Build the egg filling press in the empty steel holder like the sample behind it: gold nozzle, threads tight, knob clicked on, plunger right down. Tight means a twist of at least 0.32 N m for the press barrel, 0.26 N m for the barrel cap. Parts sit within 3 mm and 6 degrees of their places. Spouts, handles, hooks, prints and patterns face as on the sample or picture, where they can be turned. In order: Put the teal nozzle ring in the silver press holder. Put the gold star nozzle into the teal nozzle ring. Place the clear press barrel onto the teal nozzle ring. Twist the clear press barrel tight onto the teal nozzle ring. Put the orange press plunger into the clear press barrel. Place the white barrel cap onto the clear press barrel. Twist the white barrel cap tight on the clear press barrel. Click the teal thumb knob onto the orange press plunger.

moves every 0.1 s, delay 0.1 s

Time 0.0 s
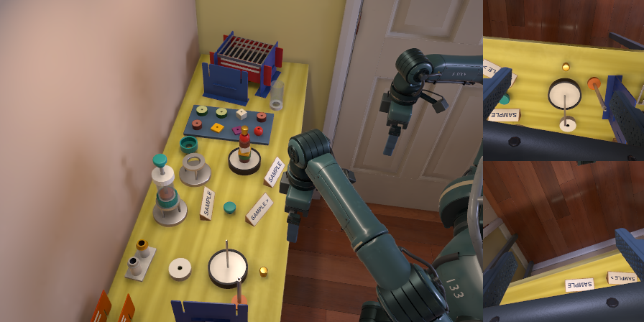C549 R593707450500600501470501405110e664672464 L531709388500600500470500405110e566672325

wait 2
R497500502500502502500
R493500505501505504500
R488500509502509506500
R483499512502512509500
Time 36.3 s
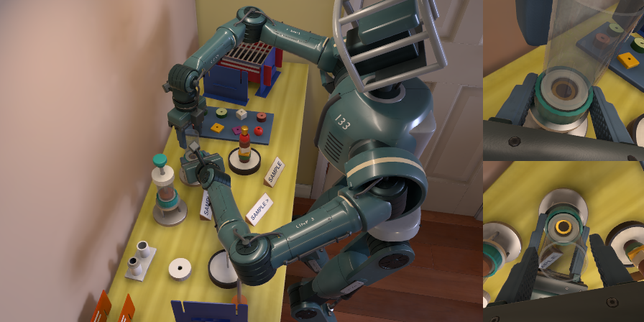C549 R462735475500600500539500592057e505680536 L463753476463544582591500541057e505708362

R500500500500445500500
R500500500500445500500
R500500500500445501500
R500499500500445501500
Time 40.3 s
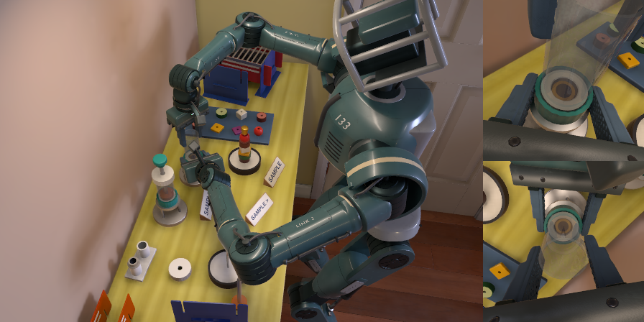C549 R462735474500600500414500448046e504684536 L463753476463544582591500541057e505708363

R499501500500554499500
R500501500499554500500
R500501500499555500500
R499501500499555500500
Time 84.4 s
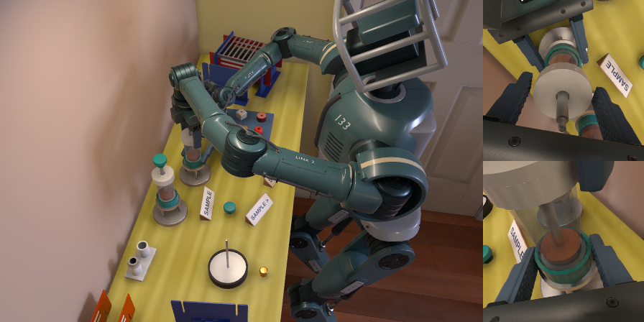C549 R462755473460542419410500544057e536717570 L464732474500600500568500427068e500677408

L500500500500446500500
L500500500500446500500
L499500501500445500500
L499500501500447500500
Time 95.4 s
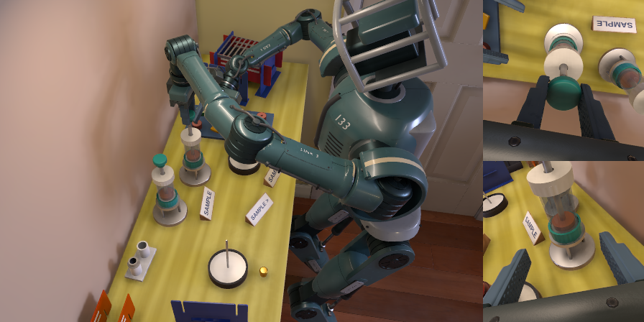C549 R473741494460542419410500544078e555707582 L464714474500600500476500403033e503670410

L500510500
L500510500
L500510500
L500511500
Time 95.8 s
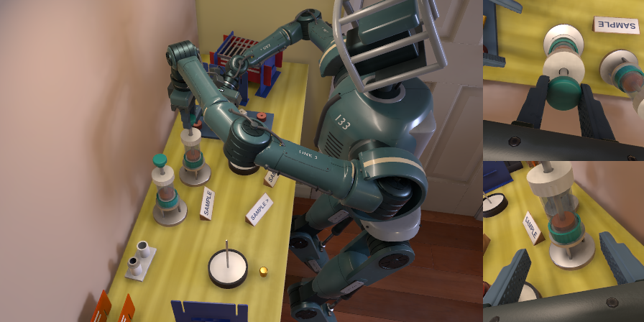C549 R473741494460542419410500544078e555707582 L464718474500600500476500403033e502672410

L500513500
L500517500
L500520500
L500522500
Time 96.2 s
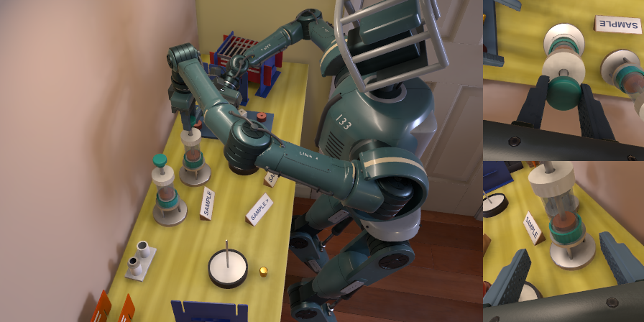C549 R473741494460542419410500544078e555707582 L464718474499600501476500403033e502672409

hold
hold
L500518501
L500514501
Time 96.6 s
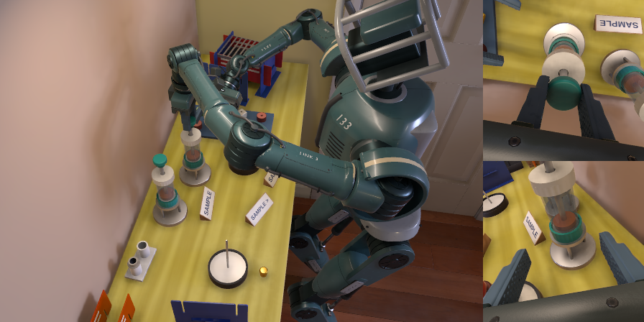C549 R473741494460542419410500545078e555707582 L464718474499600501476500403033e502673409

L500508500
L501502500
L501498501
L500495501
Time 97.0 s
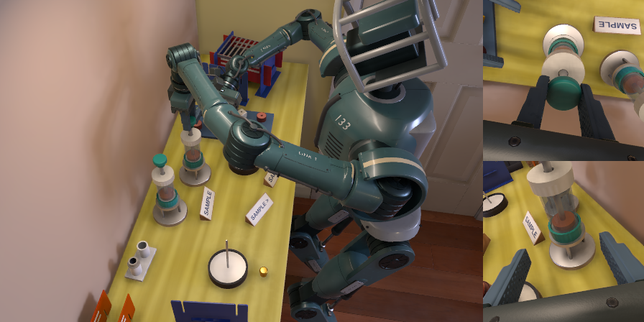C549 R473741494460542419410500544078e555707582 L464718474500600500476500403033e502673409

L500494500
hold
hold
hold
L500501500
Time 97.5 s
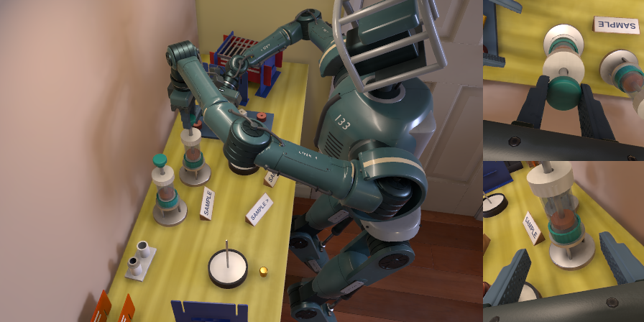C549 R473741494460542419410500544078e555707582 L464717474500600500476500403033e502672410

L500503500
L500504499
L499504499
L499503500
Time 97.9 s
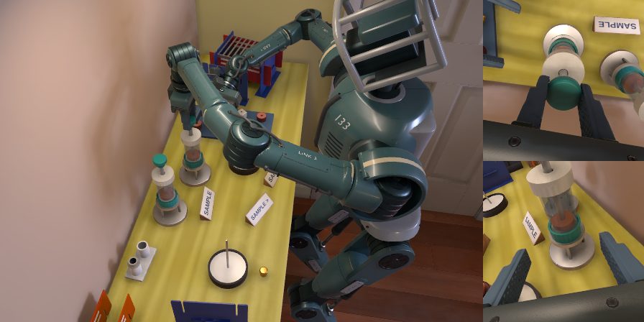C549 R473741494460542419410500545078e555707582 L464718474500600500476500403033e502672410

L500503500500500500515
hold
hold
hold
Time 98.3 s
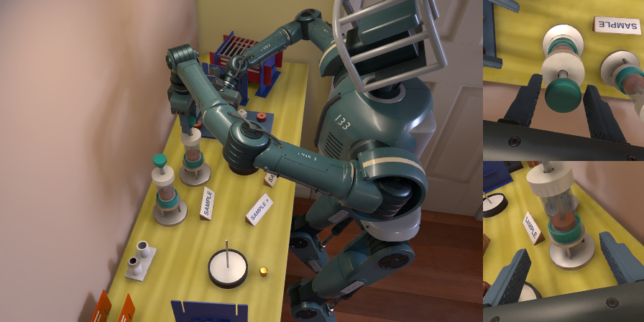C549 R473741494460542419410500544078e555707582 L464719474500600500476500403048e502673409

L500499500500500500540
L500493500500500500540
L500485500500500500540
L500475501500500500535
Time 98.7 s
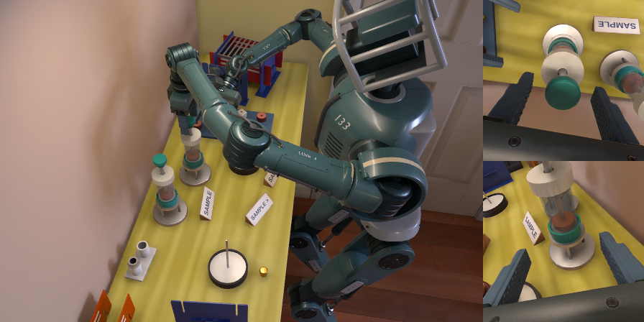C549 R473741494460542419410500544078e555707582 L464716474500600500476500403074e502671410

L500468500
L500465500
L501467500
L500473500
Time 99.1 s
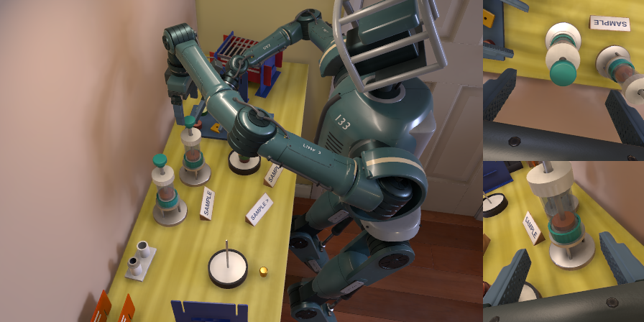C549 R473741494460542419410500544078e555707582 L464703474500600500476500403100e505667413

L500481500
L500491500
hold
hold
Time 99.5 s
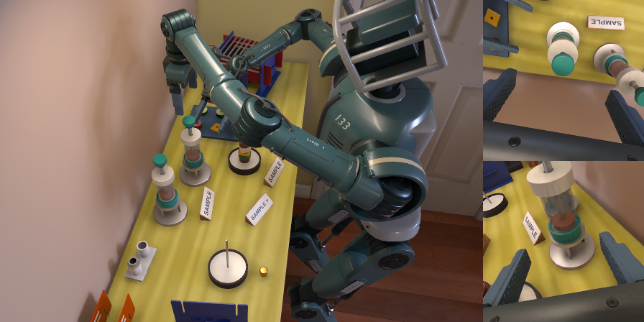C549 R473741494460542419410500544078e555707582 L464696474500600500476500403100e507663416

hold
L500500500
hold
hold
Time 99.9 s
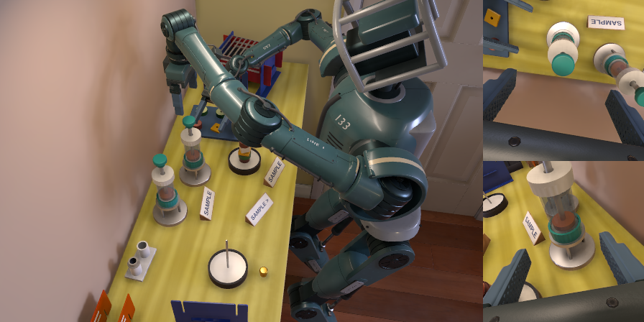C549 R473741494460542419410500544078e555707582 L464696474500600500476500403100e507663416

hold
hold
hold
hold
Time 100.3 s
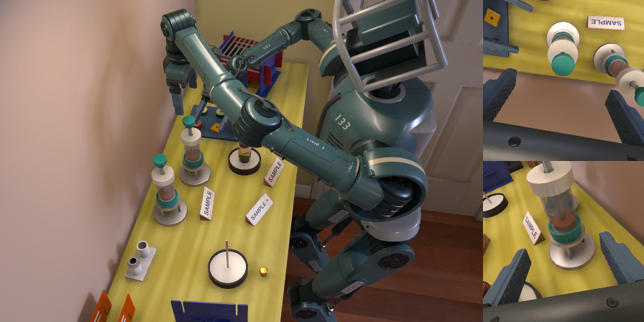C549 R473741494460542419410500544078e555707582 L464696474500600500476500403100e507663416

done
